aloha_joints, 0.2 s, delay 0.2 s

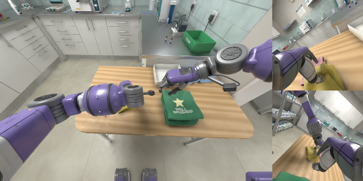R joints 152 62 -144 120 -30 31 106, 407 -133 988, 4 24 -97, 13 96 24, 17, tips 15 25 124, 15 69 125, 6 44 74, -10 40 66. L joints 79 24 -82 114 7 -108 98, 489 47 871, 20 8 -98, -90 -38 -22, 31, tips 15 -15 124, 15 -78 125, 6 -44 75, -10 -40 66. Torso joints 434. Base. Head 0 52. Camera 161 0 1310, 62 0 -78, 0 -100 0
[1.383, 0.413, -1.436, 1.987, 0.124, -1.886, 1.708, 0.32, 0.015, -0.015, 0.124, 0.015, -0.078, 0.125, 0.006, -0.044, 0.075, -0.010, -0.040, 0.066, 2.652, 1.082, -2.505, 2.091, -0.519, 0.537, 1.852, 0.17, 0.015, 0.025, 0.124, 0.015, 0.069, 0.125, 0.006, 0.044, 0.074, -0.010, 0.040, 0.066, 0.434, 0.000, 0.000, 0.000, -0.002, 0.902]

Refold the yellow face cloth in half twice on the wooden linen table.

[1.351, 0.406, -1.466, 1.946, 0.068, -1.849, 1.731, 0.32, 0.015, -0.015, 0.124, 0.015, -0.079, 0.125, 0.006, -0.044, 0.074, -0.009, -0.040, 0.066, 2.651, 1.082, -2.505, 2.091, -0.518, 0.537, 1.851, 0.17, 0.015, 0.024, 0.124, 0.015, 0.068, 0.125, 0.006, 0.044, 0.074, -0.010, 0.040, 0.066, 0.434, 0.000, 0.000, 0.000, -0.001, 0.902]
